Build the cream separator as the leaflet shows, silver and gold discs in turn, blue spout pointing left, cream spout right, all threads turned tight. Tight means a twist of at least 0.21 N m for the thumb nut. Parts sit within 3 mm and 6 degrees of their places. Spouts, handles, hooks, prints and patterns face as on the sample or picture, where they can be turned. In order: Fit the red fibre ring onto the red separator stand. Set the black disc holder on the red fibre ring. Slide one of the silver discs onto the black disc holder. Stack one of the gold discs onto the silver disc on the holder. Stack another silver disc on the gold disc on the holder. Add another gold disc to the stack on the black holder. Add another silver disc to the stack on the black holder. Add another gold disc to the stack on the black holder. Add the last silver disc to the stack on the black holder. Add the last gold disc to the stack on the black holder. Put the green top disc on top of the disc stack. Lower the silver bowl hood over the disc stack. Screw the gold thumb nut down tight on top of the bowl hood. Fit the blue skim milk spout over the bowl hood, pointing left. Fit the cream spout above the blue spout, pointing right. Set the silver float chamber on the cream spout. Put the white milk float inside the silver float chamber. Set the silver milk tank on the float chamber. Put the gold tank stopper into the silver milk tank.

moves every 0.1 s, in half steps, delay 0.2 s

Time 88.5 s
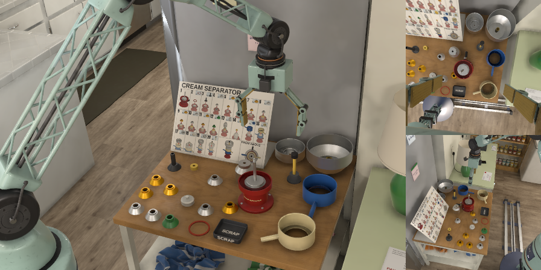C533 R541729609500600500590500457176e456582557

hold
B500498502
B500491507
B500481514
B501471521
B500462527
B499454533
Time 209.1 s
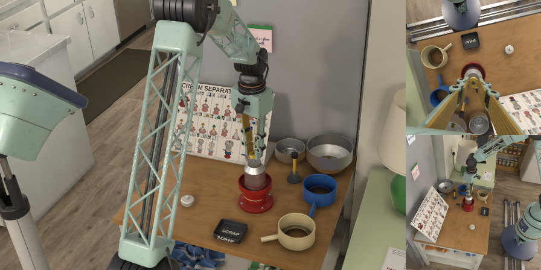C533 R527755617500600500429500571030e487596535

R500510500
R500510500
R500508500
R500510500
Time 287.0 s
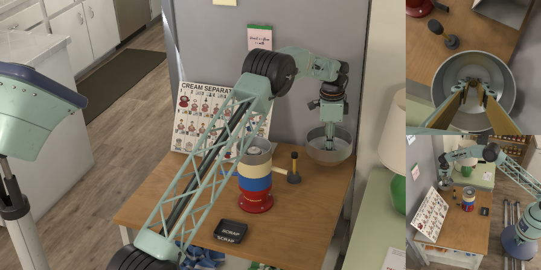C533 R602790664500600501518499598023e537662577

R436384462496500502500
R428392455
R422396451
R417402447
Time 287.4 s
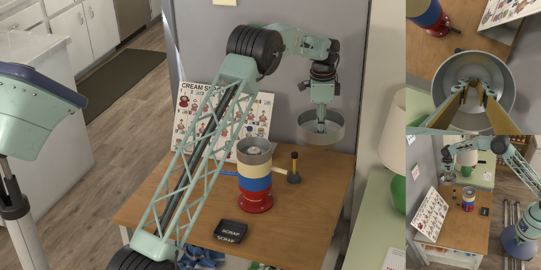C533 R590766657501600502518498598023e527640568

R413406444
R408414443
R405418442
R402426439
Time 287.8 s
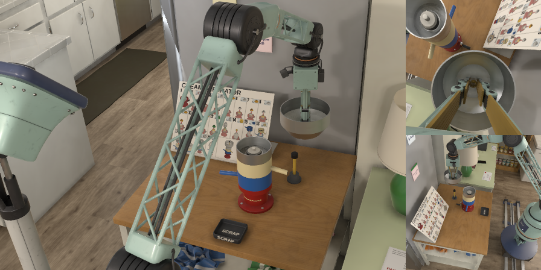C533 R573747646502600502518498598023e514619555

R400432436
R396440433
R393448433
R392468433
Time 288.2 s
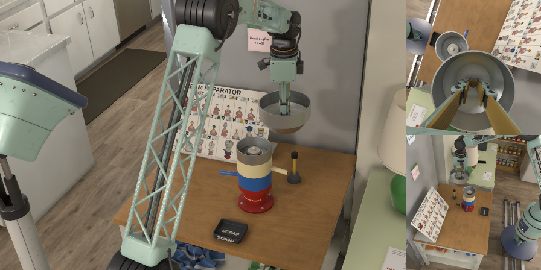C533 R553732633502600502518498598023e498602541

R395490436
R419522451
R444544464
R473550483
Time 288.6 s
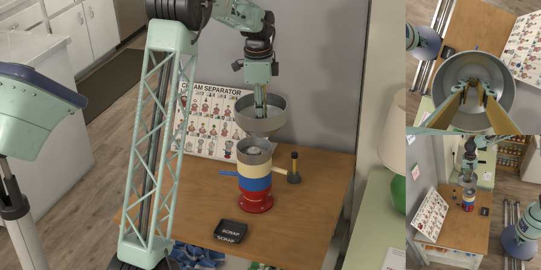C533 R532727620502600502518498598023e484590526

R490540494
R500522500
R501510502
R500500500
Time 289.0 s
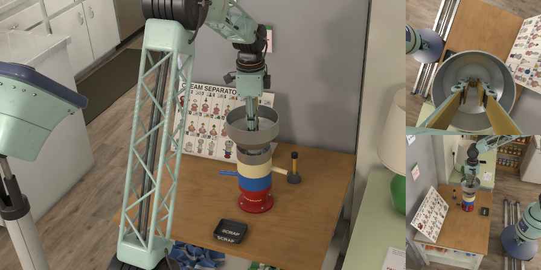C533 R527736617500600500518500598023e482590526

hold
hold
hold
R500504500
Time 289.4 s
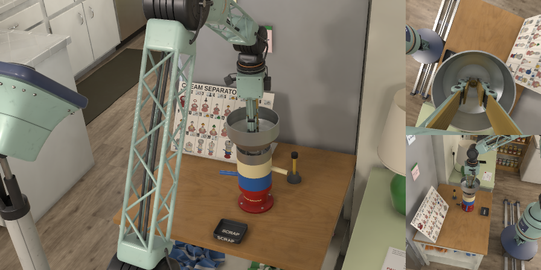C533 R527737617500600500518500598023e483590527

R500510500
R500518500
R500522500
R500518500
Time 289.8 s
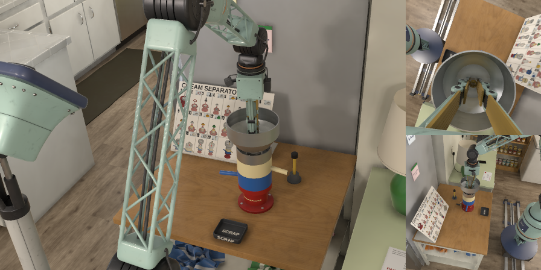C533 R527739617500600500518500598023e483591527

R500510500
hold
hold
R500502500500500500515
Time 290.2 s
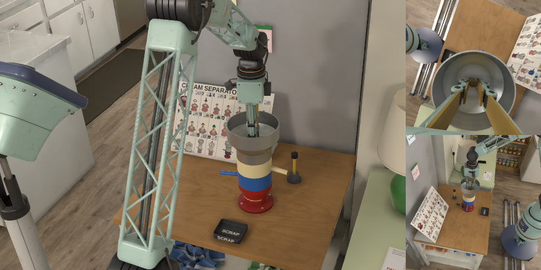C533 R527742617500600500518500598023e484592529

hold
hold
hold
R500498500
R500490500
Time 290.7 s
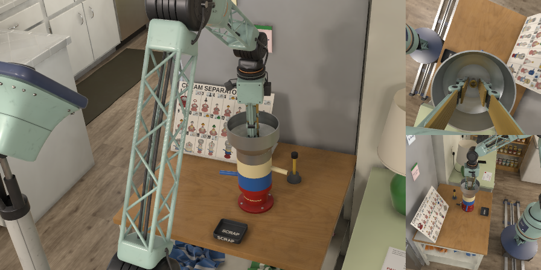C533 R527742617500600500518500598038e484592529

R500478500
R500446500
R502414499500500500506
R505392502
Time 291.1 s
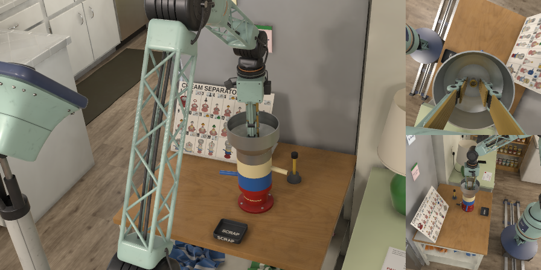C533 R527740617500600500518500598038e483591528

R515392510
R539408531
R568428550
R592466569
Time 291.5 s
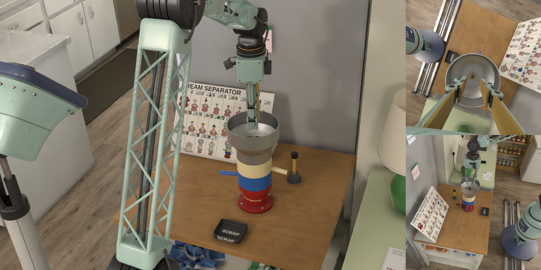C533 R528721618500600501518499598044e480587521

R602498575
R602536575
R594568570
R580596559
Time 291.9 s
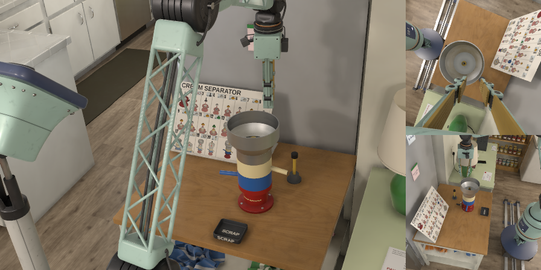C533 R544711630499600500518500598044e489594531

R565612549
R547624536
R535632527
R525636516
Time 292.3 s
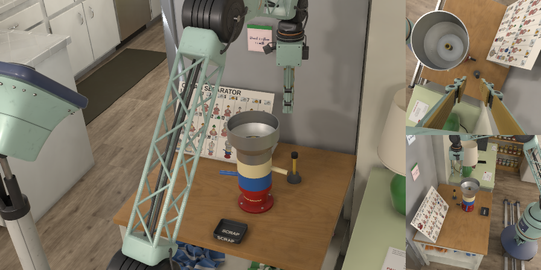C533 R561727642498600499518502598044e503608547

R516636509
R507620505
R503602501
R500570500
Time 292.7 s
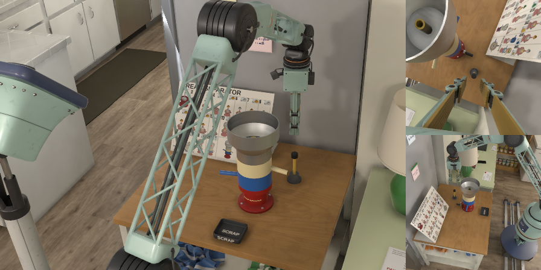C533 R566754646499600499518501598044e510619557

R500546500
R500524500
R500512500
R500502500
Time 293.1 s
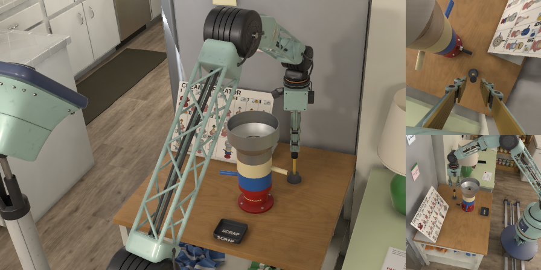C533 R567770646500600500518500598044e513624561

hold
hold
R500504500
R500512500
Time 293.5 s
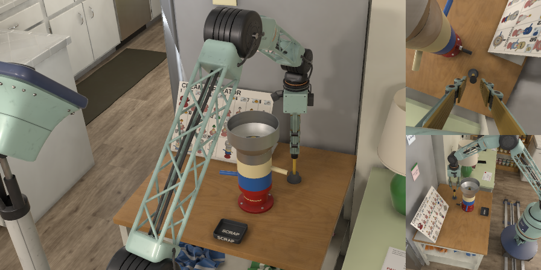C533 R567771646500600500518500598044e513624561

R502528499
R502540499
R502538499
R500526500
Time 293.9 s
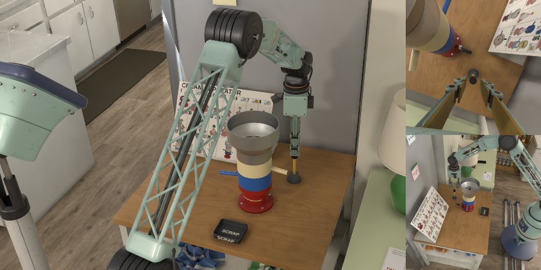C533 R567775646500600500518500598044e514625562

R500514500
R500506500500500500476
R499502498
hold
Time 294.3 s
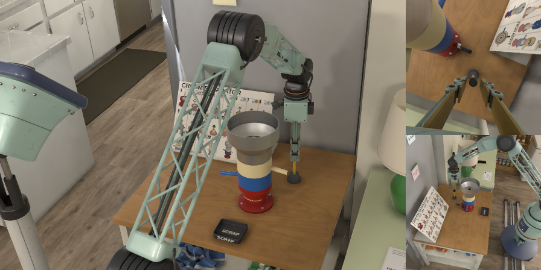C533 R567780646500600500518500598044e515628564

R500500500
hold
hold
R500498500500500500494
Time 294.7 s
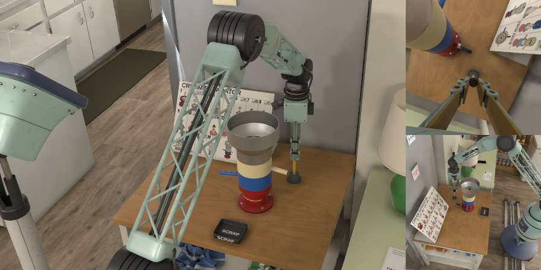C533 R567780646500600500518500598025e515628564

R500490500
R500480500
R500460500
R500446500
R500436500
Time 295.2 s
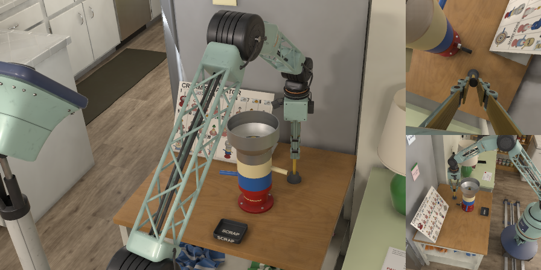C533 R567778646500600500518500598024e515627563

R500438500
R500438500
R500440500
R500438500
